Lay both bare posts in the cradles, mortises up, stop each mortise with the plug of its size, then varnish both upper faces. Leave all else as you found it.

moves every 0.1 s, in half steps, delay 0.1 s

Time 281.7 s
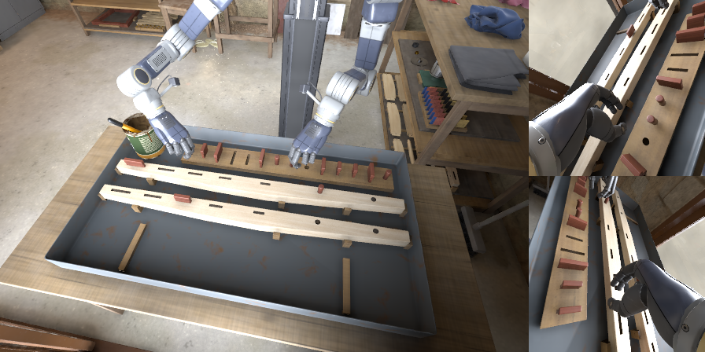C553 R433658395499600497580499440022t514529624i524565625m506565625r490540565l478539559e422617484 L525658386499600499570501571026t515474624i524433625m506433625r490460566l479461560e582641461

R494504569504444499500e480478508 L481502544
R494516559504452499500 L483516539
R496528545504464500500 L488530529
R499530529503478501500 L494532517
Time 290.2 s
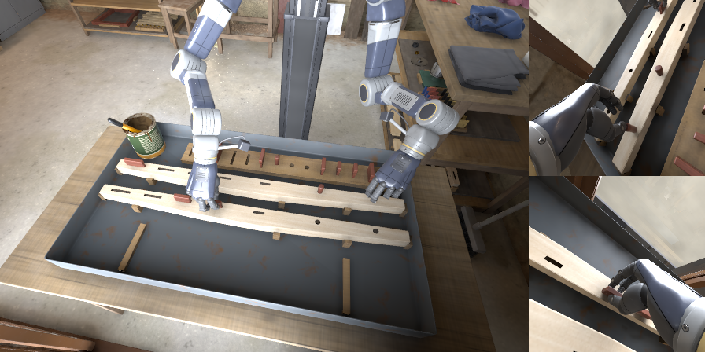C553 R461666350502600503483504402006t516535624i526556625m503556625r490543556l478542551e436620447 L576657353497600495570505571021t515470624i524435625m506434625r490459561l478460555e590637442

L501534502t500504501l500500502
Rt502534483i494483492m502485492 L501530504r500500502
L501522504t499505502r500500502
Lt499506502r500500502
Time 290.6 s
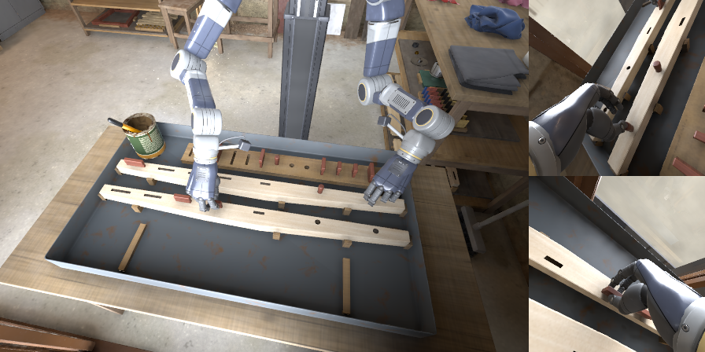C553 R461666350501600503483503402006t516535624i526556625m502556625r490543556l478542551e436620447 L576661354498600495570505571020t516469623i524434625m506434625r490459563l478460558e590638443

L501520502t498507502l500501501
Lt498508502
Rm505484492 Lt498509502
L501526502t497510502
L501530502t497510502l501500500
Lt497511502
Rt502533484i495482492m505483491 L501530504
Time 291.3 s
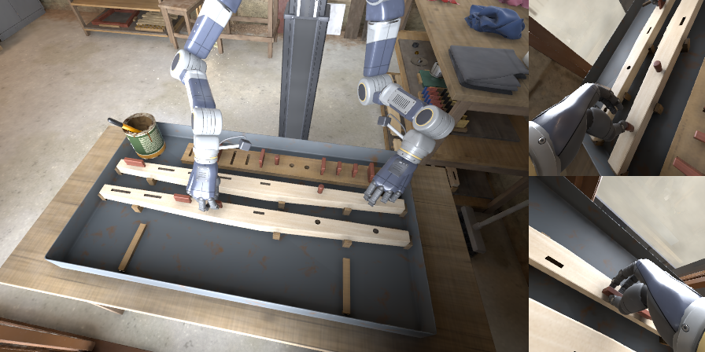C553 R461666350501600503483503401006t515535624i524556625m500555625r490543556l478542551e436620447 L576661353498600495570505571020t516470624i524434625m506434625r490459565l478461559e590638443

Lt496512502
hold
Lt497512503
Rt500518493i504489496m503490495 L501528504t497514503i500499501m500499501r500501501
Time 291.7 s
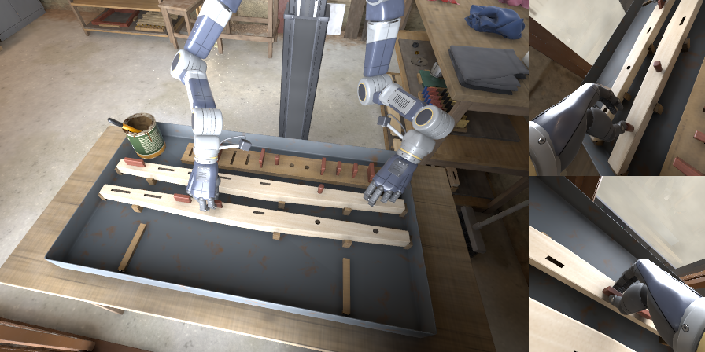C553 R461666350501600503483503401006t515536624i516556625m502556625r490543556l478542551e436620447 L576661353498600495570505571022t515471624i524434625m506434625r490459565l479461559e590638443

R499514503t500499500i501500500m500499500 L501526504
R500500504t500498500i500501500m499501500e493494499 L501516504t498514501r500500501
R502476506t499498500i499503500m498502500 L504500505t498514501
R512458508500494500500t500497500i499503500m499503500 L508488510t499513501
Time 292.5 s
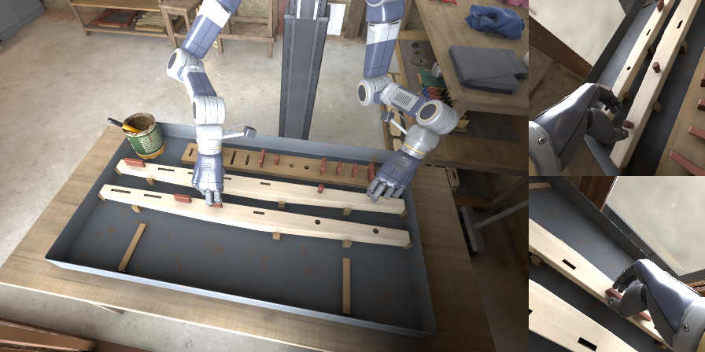C553 R471658355501600504499504400021t515528624i519564625m503564625r490541558l478540553e434620449 L578658357498600495570505571034t514482626i524433626m506433626r490460566l479461559e589638445

R607500552497444499500i503501500m503501500e500502504 L528500536
R608500553499442498500t500500501r500500502l501500504e505500496 L527500539502500499500
R609500555499442498500r500500502l500500502e508498488 L527500539502500499500
R609500555499442498500i501500500r500500502e511496480 L528500538504500499500
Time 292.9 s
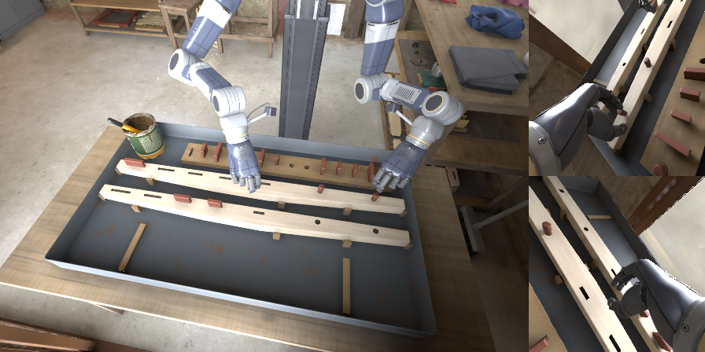C553 R491658365500600503537503407022t515528624i523565625m506565625r490540562l479540558e435620449 L583658364498600496570504571026t515474625i524433626m506433626r490460566l479461559e588639449

R608500553499442498500r500500502l500500501e514494471 L528500538
R608500553499442498500r500500502e518490465 L526500537
R606500554497444499500r500500502e524488458 L526500537502500499500
R606500554497444499500 L527500539
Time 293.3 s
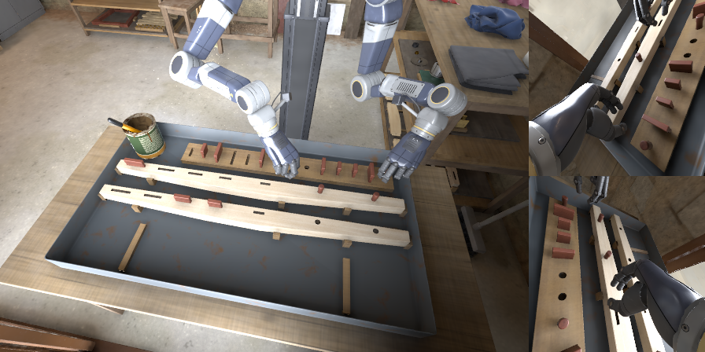C553 R516658377499600502574502433022t515528625i524565625m506565625r490540565l478540559e438619443 L589658372499600498570502571026t515474625i524433626m506433626r490460566l479461559e586640454

R606502554499444498500 L527500539502500499500
R595510548499450498500 L522510534504502499500
R576522538499458498500 L519524527
R552530527499472498500 L512532519
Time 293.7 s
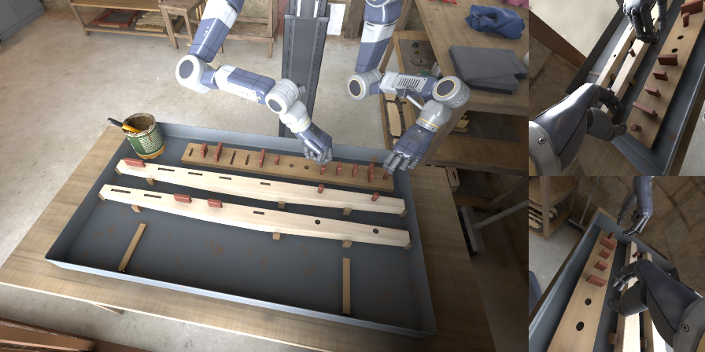C553 R539659388499600500595501469022t515528625i524565625m506565625r490540566l478540560e447616432 L595659380500600499571501571026t515474625i524433626m506433626r490460566l479461559e585641457

R526530516499486498500 L504528511
R507520508499494498500 L500520506
R500508504
hold
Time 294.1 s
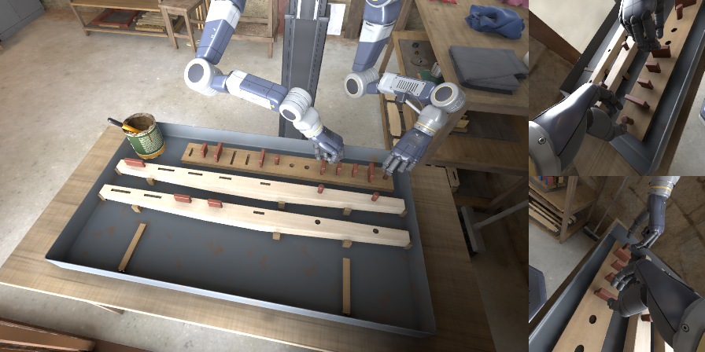C553 R546665392500600500599500483022t515528625i524565625m506565625r490540566l478540560e452617430 L597665383499600500571500571026t515474625i524433626m506433626r490460566l479461559e582641460

hold
hold
R500504500 L501504502
R500512500t500505500i500496500m500496500e500498500 L501510502t500494500i499506500m500505500
R499520503t500506500i500495500m500495500e501500502 L499520503m500506500
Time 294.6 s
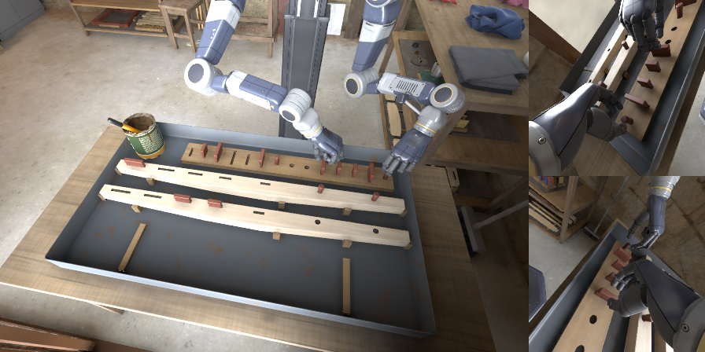C553 R546666391500600500599500483022t515528625i524565625m506565625r490540566l478540560e452617430 L597666383500600500571500571026t515474625i524433626m506433626r490460566l479461559e582641460

R498526501t500506500i500495500m500495500 L498526501t500494499i500507499m500506499
R499522503t500506500i500495500m500495500 L498522501i500502499m500501499
R499512503t500506500i500495500m500495500 L499514503t501494498i500504499m500503499r500500499
R499506503t500501500i500497500m500497500 Lt501490497i499505498m500504498r500500497l500500498
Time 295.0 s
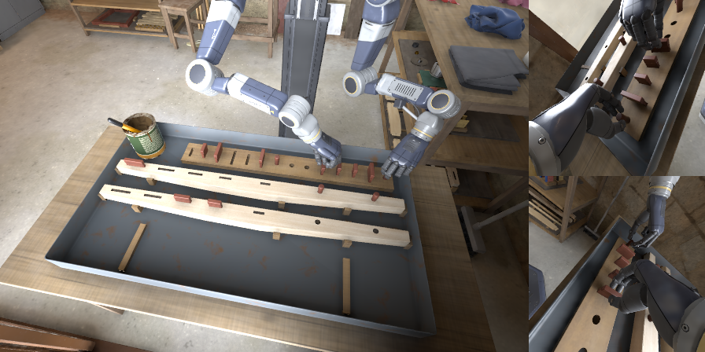C553 R546670391500600500599500483010t515534625i524560625m506560626r490540566l478540560e453618431 L597671383500600500571500571013t515468624i524440625m506439625r490460566l479461559e581641461

Rt501506498i499498499m500498499 Lt501488496i499506498m500506498
Rt502512495i499496498m500496497r500500497l501500498 Lt501489497r500500497l501500497
R498498501t502516494i499495498m500495497 L500496500r500500497
R498486501t502514495i499494498r500500497l501500497 L500484500l501499498
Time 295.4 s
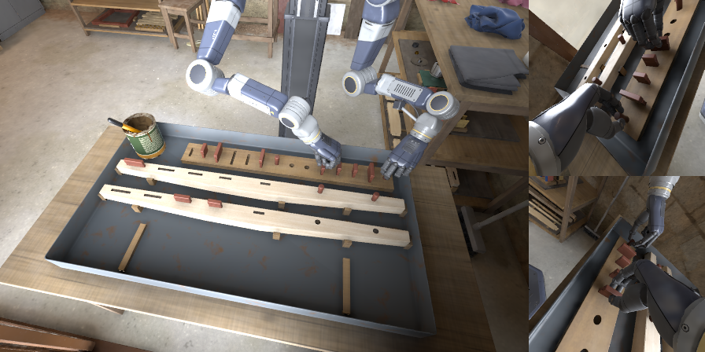C553 R546671391500600500599500483008t515535625i524559625m507559626r490540565l479540559e453618431 L597671383500600500571500571009t515465623i524442625m506440625r490460563l479461557e581641461

R498466501m499494497r500500497 L499468503r500500497l500500498
R499444503t501512496l500500498 L499444503l500500498
R494430502500502500500r500500497l500500498 L496428500r500500497l500500498
R478436498500510500500 L486438493
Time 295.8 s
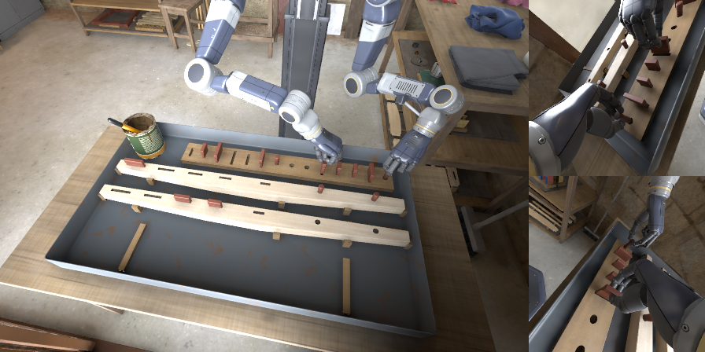C553 R546664391500600500599500483007t515536624i524559625m506559625r490540561l479540556e452616430 L597664383500600500571500571009t515465624i524442625m506440625r491460560l479461554e583641459

R454456497500520500500r500501497l500501498e462492513 L472456483
R422476493500534500500e443506540 L452476467t500490497r499499498l500499499
R395492491502544499500r500501498l500501498e435522569 L437492456
R380498490500550500500e438528588 L429498451
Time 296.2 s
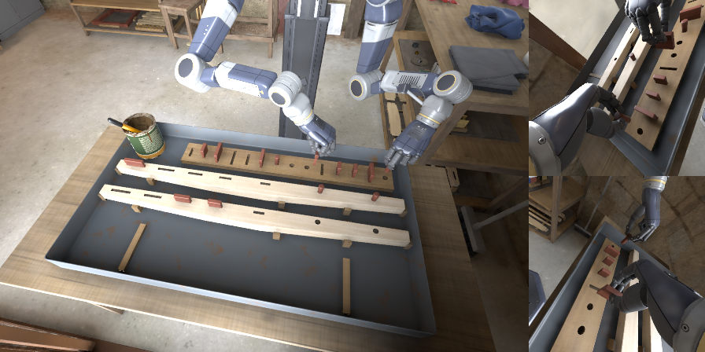C553 R536654390500600500595500468007t515536624i524559625m506559625r490541558l478541553e444615434 L591654378500600500571500571009t515465624i524442625m506440625r490460558l479460553e586640455

R375500490500552500500r500501498l500501498e449526594 L425498448r500498499l500499499
R375500490500554500500e460522594 L425500448
R374500488501554502500e471518589 L425498448
R374502488501554502500r499502499e484514582 L426498450
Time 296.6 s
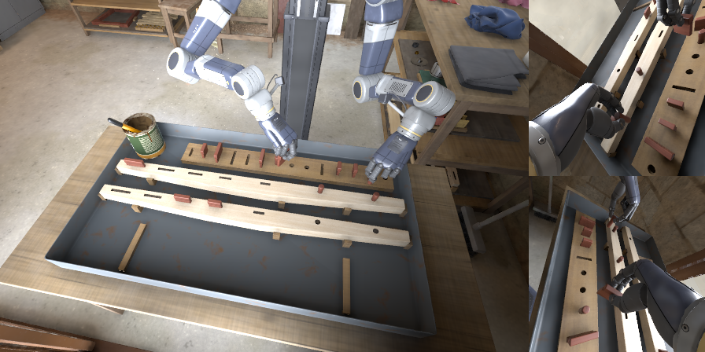C553 R509654388501600499574499433007t515536624i524559625m506559625r490542556l478542551e432621455 L575654366500600500571500571009t515465624i524442625m506440625r490458556l478459551e587639449

R374502488501554502500e491512573 L427500448
R374500488501554502500e495508562 L427500448
R376500487500554500500 L427498448
R376500487500554500500 L427498448
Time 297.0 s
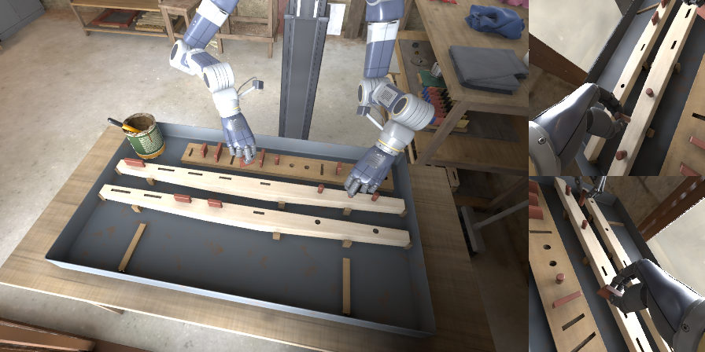C553 R480654385500600500540500408007t515536624i524559625m506559625r490543556l478542551e429624472 L558654354500600501571500571009t515465624i524442625m506440625r490457556l478459551e588637439

R377500489501552502500 L428498449
R383498489501550502500e498500516 L431498452e492476447
R395498491501546502500e494496507 L440498458
R424498494501532502500 L458498470
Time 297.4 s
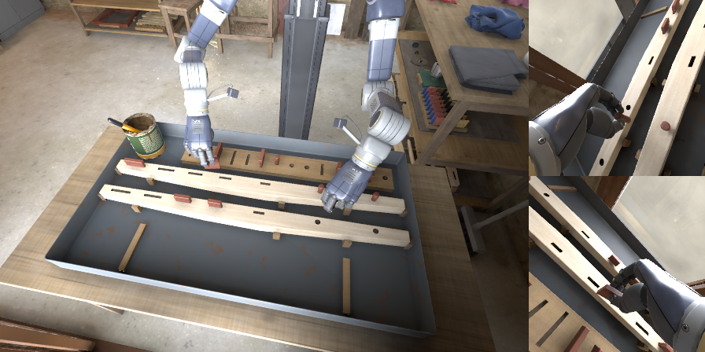C553 R453654382501600500500500400007t515536624i524559625m506559625r490543556l478542551e430625480 L542654343500600500571500571009t515465624i524442625m506440625r490457556l478459551e586632426

R455498496500518500500 L475498482
R480498499498510501500 L491498493
R496498501499504503500
hold
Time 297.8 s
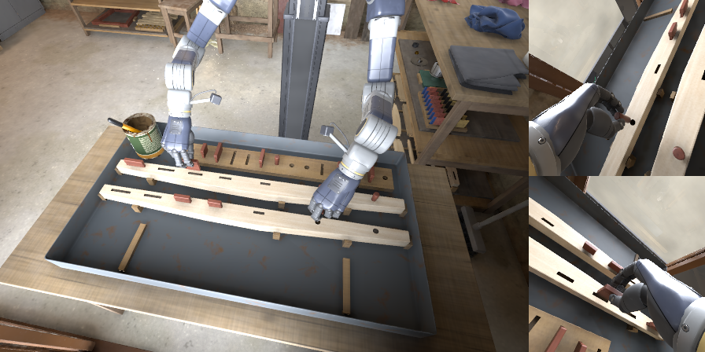C553 R441654380501600500483500402007t515536624i524559625m506559625r490543556l478542551e430625481 L535654338500600500571500571009t515465624i524442625m506440625r490457556l478459551e584629421

hold
hold
hold
Ri498493497
R503498501
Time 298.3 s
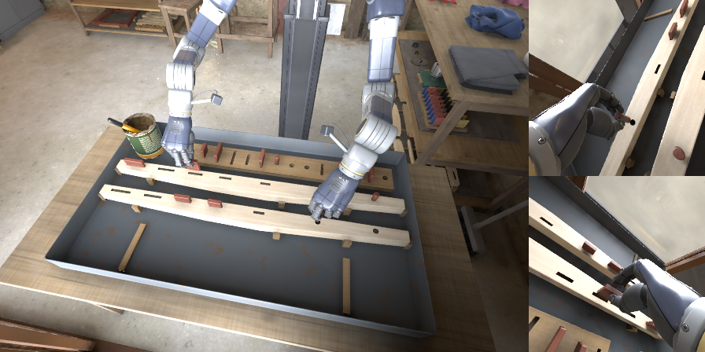C553 R441654381500600500482500402007t515536624i524559625m506559625r490543556l478542551e430625480 L535654338500600500571500571009t515465624i524442625m506440625r490457556l478459551e584629421

hold
R503498501
hold
hold
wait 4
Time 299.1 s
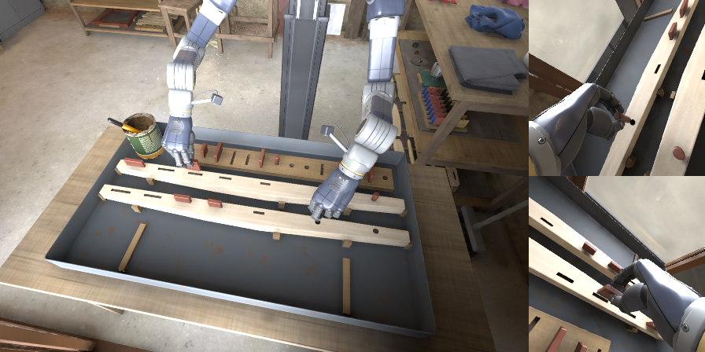C553 R441654380500600500483500402007t514536624i523559625m506559625r490543556l478542551e430625480 L535654338500600500571500571009t515465624i524442625m506440625r490457556l478459551e584629421

hold
R501504504498498501500 L501504504497500499500
R501508504496498501500 L501510504496500500500
R503514503496500500500 L504516505494500500500
R504520505496498500500 L504520505494500500500
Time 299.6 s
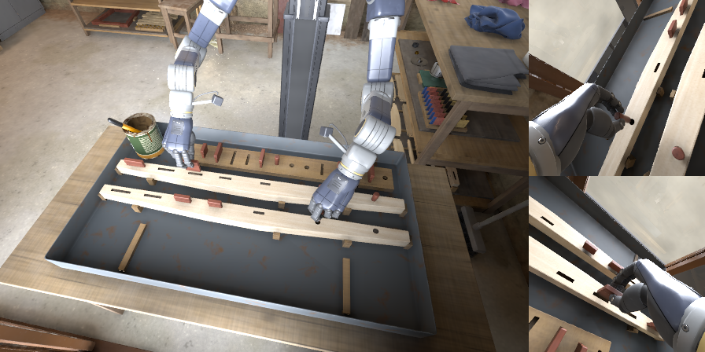C553 R441656381499600498483498401007t514536624i523559625m506559625r490543556l478542551e431626481 L535656338500600498571502571009t515465624i524442625m506440625r490457556l478459551e584629422

R501520504 L501520504
R501516502 L501516502
R501512502 L501512502
R501510502 L501512502t501491497m500506497
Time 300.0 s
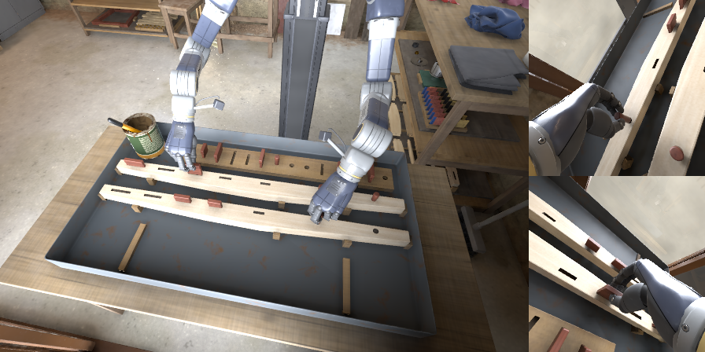C553 R441660381500600497484497401007t514536624i523559625m506559625r490543556l478542551e434628484 L535660338500600496571503571009t515465624i524442625m506440625r490457556l478459551e584631425

R501508502 L503508501
R503508501 L503510503
L501508502
hold
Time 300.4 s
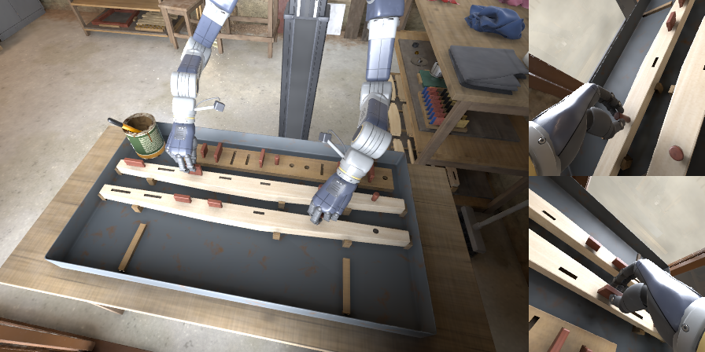C553 R441661381500600496484496401007t514536624i523559625m506559625r490543556l478542551e435628484 L535661338500600495571503571009t515465624i524442624m506440624r490457556l478459551e584631426

hold
hold
R501506502t502521492i499489496m500490496r500499501 Lt500495499i500502500m500503499
R501510502t504532485i498484493m499485493 L503500501t500501500i500501500m500501500
R501518504t504534483i497483493m499484492 L503492501t500502500i500499500m500499500
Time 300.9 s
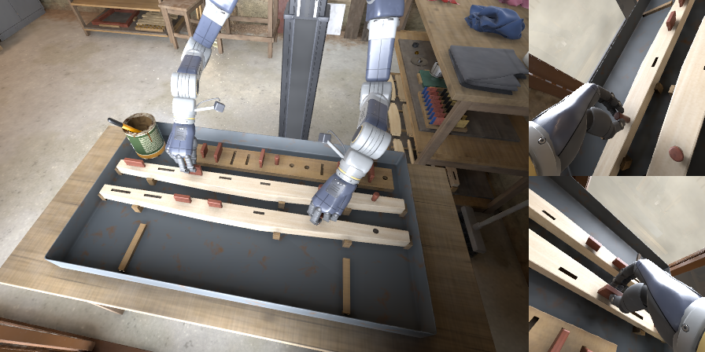C553 R441661381499600496484496401007t514537624i524558625m507558625r490543556l478542551e435628484 L535661338500600496571503571010t515465624i524441625m506440624r490457556l478459551e584631426

R501526504r500501500 L500482500t500503500i500497500m500497500
R501530504 L493474494t500503500i500496500m500496500
R502530506i497483493r500501499 L487474488m500497500
R501524504 L484484483
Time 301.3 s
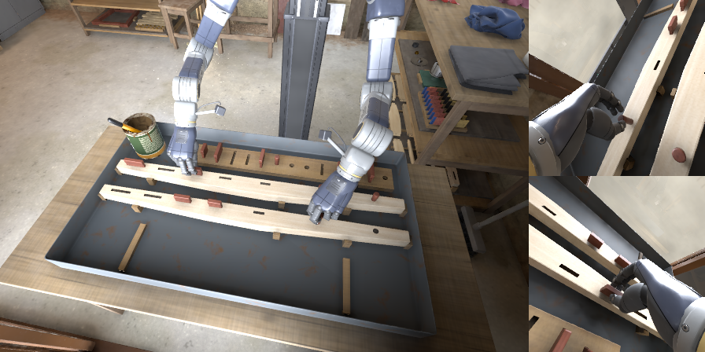C553 R441665381499600496484496401006t514538624i523558625m507558625r490543556l478542551e437629485 L534657337500600496571503571017t515469624i524438625m506437624r490457556l478459551e584631424

R501520504 L484498483t500502500i500497500m500499500r500500503l500500503
Re497500499 L489510489m500498500r500501504l500501503
Rt505534483 L497518497t500502501m500498501r500502507l501502506
L501526502i500499501
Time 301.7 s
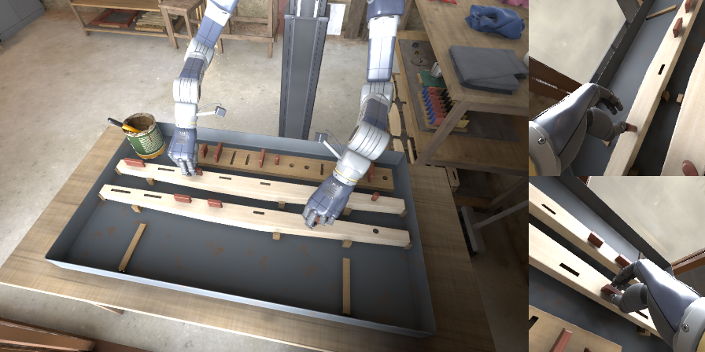C553 R441666381499600495484495401006t514538624i523558625m507558625r490543556l478542551e437630486 L532657334500600496571503571020t516470624i524435625m506435624r490458559l478459554e582628420

L503536503t499503501r500501504l501501504
L503536503t498505501i500499500l500500502
L504532505r500500501
L504524505t497506501
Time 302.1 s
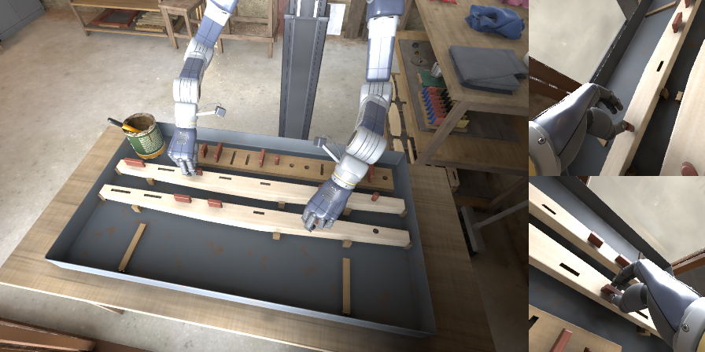C553 R441666381499600495484495401006t514538624i524558625m507558625r490543556l478542551e437630486 L532661334500600495571504571020t517469624i524434625m506434625r490460564l479461559e582629421

Lt497507501
hold
Lt497508502
Rt504526488i498487495m498487494 Lt497510502i500499500m500499500
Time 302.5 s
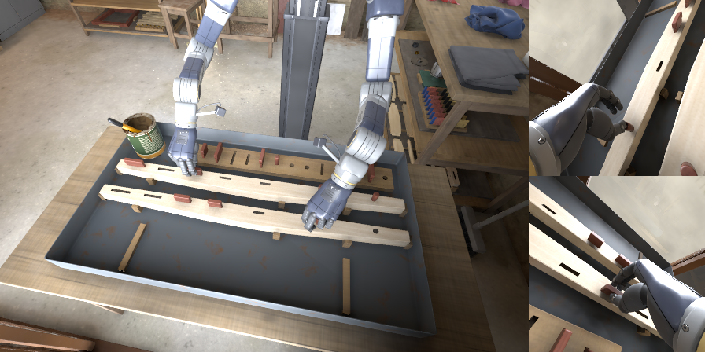C553 R441666381499600495484495401006t514538624i524558625m507558625r490543556l478542551e437630486 L532661335500600495571504571020t516469623i524434625m506434625r490460565l479461559e582629422

R501518504t501509497i499496498m499496498 L503520503t497511502r500500501
R503510503t500499500i500501500m500501500 L503514503t497511502
R503490503t500498500i500502500m501502500 L504500505t497511502l500500501
R505466502502498499500t500496500i500502500m501502500 L507486508t499507501m500501500
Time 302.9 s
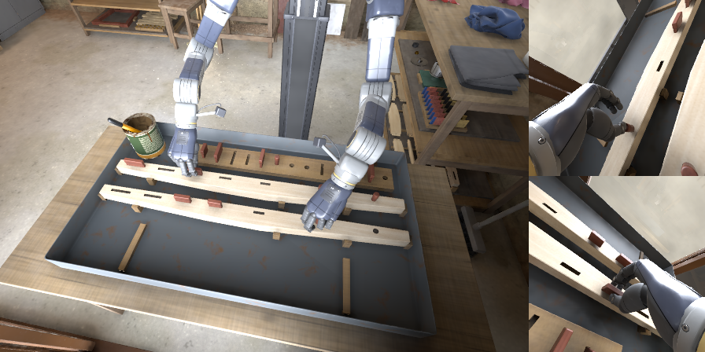C553 R441666381500600497484497401010t514536624i524561625m507561625r490543556l478542551e436630485 L532661334500600496571502571027t514475625i524433625m506433625r490460566l479461559e582629421

R516454507500490500500t500496500i500503500m500503500 L511480517500506500500t501495499i499502500m500503499l501500500
R528460515501480502500t500493500i500504500m500504500r500498503l501498502 L516482530498514501500t502484497i499505499m500506498r500500497l501500498
R542478520501464502500m499503500r500499503l501497503 L524492549500522500500t503479495i499508498m500508497
R557494522500452500500t501497500r500498506l500498505e473476507 L528498560502528499500t500499500i500501500m500500501r500500501l500500501
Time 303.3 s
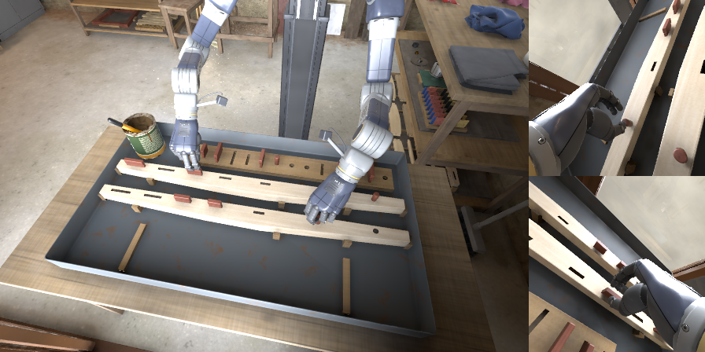C553 R446658383499600497496497400019t514530624i524564625m507564625r490542557l478540552e433628485 L534658339500600496576503565016t515468623i523436625m506437624r490460564l479461558e584630423

R564500524500446500500r500499504l500499504 L531500567502534499500t500507502i501497501m500496502
R568500524503444501500 L535500570502536499500t499510503
R571500525503442501500r500500502l501500502 L535500570502536499500
R571500525502442499500r500500502 L535500570502536499500
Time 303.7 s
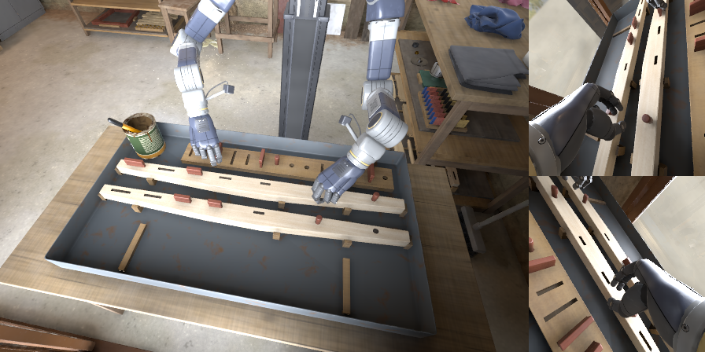C553 R460658388499600498537498407022t515529624i524565625m507565625r490541562l478539557e427622486 L541658354500600497590502544020t515471624i524435625m506435625r490460566l479461560e587634432

R569500526500444500500r500500502l501500502 L536500572504536499500
R569500526500442500500r500500502 L536500572504536499500
R569500526502442499500 L536500572502536499500
R569500526502444499500r500500501l500500501 L535500570502536499500
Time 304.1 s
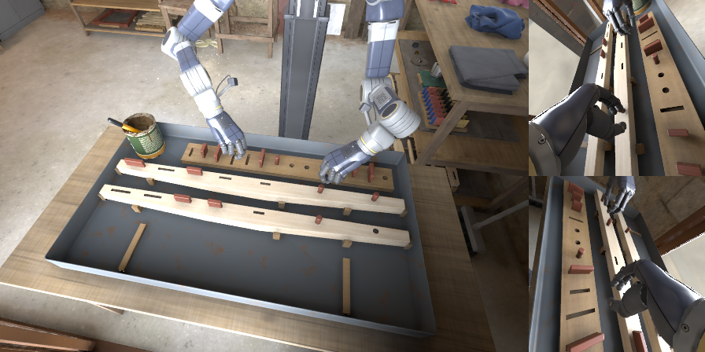C553 R476658393500600498574499433022t515529624i524565625m507565625r490541565l479539559e422618480 L549658370499600498598501518022t515472625i524435625m506435625r490460566l479461560e589637439

R567500527500444500500r500499501 L535502570504534499500
R565502523500444500500 L534504568504534499500
R556516521503454501500 L530516557504530499500
R542530518502466499500e508498460 L522530545504522499500
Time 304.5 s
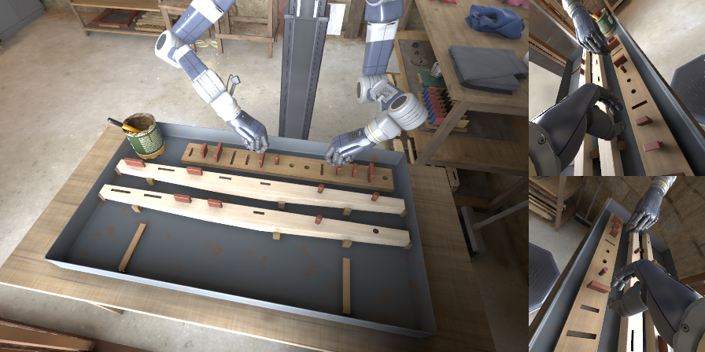C553 R490659399500600499595500470022t515529624i524565625m507565625r490540566l479539560e421615468 L556659384499600499600500492022t515472625i524435625m506435625r490460566l479461560e589639447

R526532511500480500500e507502480 L514532529502512499500
R511524506500490500500 L505526513502506499500
R503512503 L502514506
R501504502
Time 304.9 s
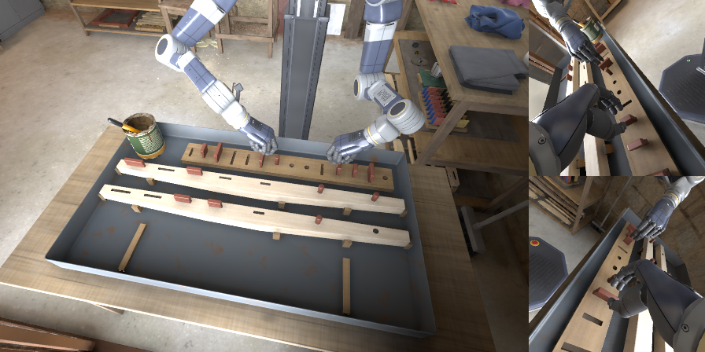C553 R495665400500600500599500483022t515529624i524565625m507565625r490540566l479539560e423616463 L559665389500600500599500483022t515472625i524435625m506435625r490460566l479461560e587640452

L501500502
hold
hold
R501504502 L500504500
R500510500t500503500i500497500m500496500 L500510500t500494500i500504500m500504500
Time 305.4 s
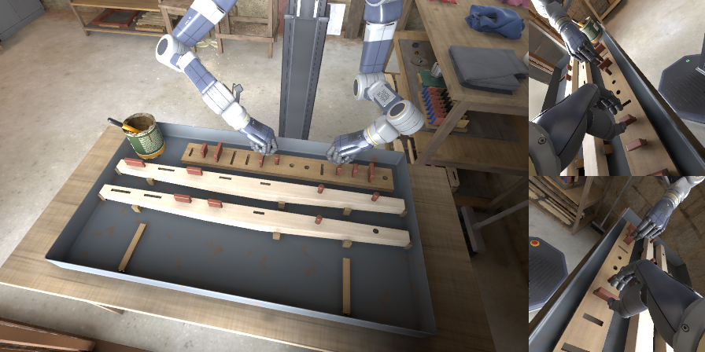C553 R495665400500600500599500483022t515529624i524565625m507565625r490540566l479539560e423616463 L559665390500600500599500483022t515472625i524435625m506435625r490460566l479461560e587640452

R498520501i500496500 L503520501t500493500m500505500
R499526503t500503500m500495500 L503526501t500493500i500505500m500505500
R501522502t500503500i500496500m500495500 L500522500t500494500i500505500m500505500
R501514502i500496500m500495500 L500516500t500494500i500505500m500505500
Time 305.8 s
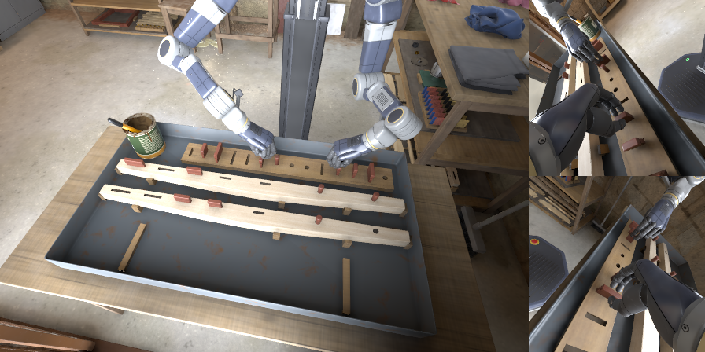C553 R495670400500600500599500483014t515532624i524561625m507561625r490540566l479539560e424617464 L559670389500600501599500483010t515465625i524439625m506440626r490460566l479461560e587640453

Rt500503500i500496500m500495500 Lt500497499i499501500m500501499
Rt500498500i500496500m499500500 L501502502t501492497i499502499m500503498r500500499l500500499
Ri500496500m500501500 Lt501487495i499504498m500505497r500500497l500500497
Rt500501500i499500500m500498499 L501498502t501486495i499506498m499506497l501500497
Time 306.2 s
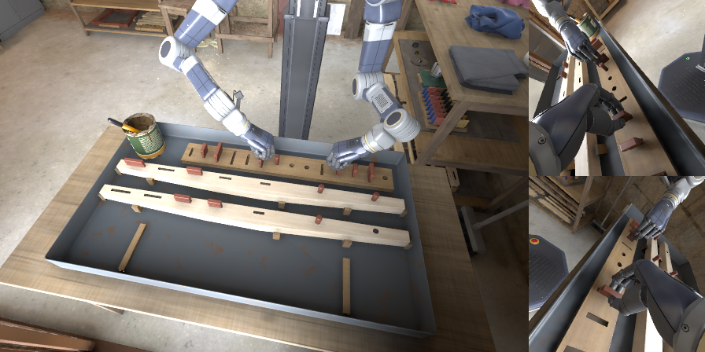C553 R495671400500600500599500483011t515532624i524557625m506558626r490540566l479539560e424618464 L559671389500600500599500483008t515464625i524440626m507441625r490460565l479461559e586640453

R499488503t500508498i499499499m500496498r500500499l500501499 L501490502i499507497m499507497r500500497
R499472503t501513497i499497499m499494498r500500497l501500497 L501478502i499507498r500500497l501499498
R500448500t501514496i499495498m499494498l501500497 L501454502l500500498
R497428499500502500500t501512497r500500497l501501497 L500436500r500500497l500500498
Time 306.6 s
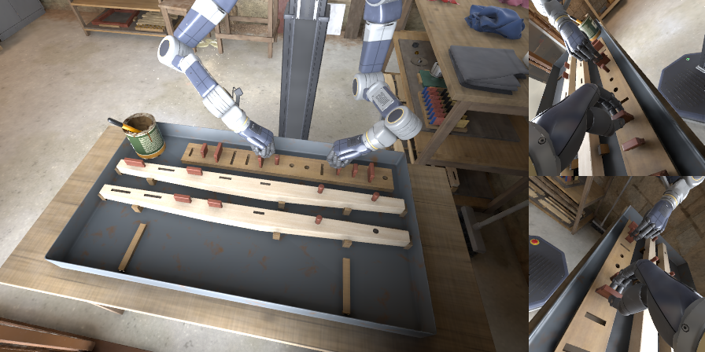C553 R495667401500600500599500483008t515534624i524557625m506557625r490540564l479539558e424617464 L559668389500600500599500483007t515463624i524441625m506441625r490460562l479460556e587640453

R487424494500508500500i499493498m500493497r500500497l501500497e478472489 L491436495500494500500r500500497l500500498
R469434487500518500500r500500497l500500498e477472501 L480444489500486500500
R441458472500532500500r500500497l500500498 L462466476500474500500r500499497l500499498
R416480458500546500500 L444486462498462501500
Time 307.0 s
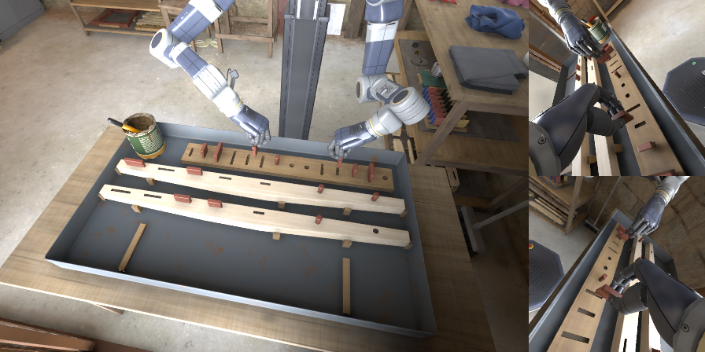C553 R490652398500600500596500473008t515534624i524557626m506556625r490540560l479539554e419612463 L556655387500600500600500491007t515463624i524441625m506441625r491460559l479460553e588639448

R403492453500554500500i499494498r500501497l500501498 L427496454498452501500
R395498450500556500500 L421498448500444500500r499499499l500499499
R395500448500558500500e493496525 L420498446500442500500
R395500448500558500500r500501499l500501499e492494516 L419500444498442501500
